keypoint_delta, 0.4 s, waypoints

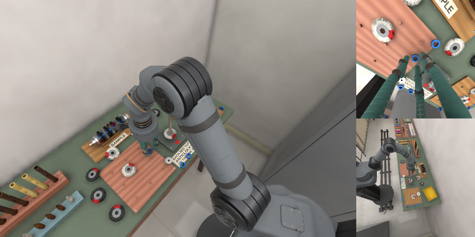R -107 696 364, 0 100 0, -69 0 72, 38. Base. Camera 726, 2 80 60, 100 -2 0

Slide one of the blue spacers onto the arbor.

R499514500488499513513499487 B500500500
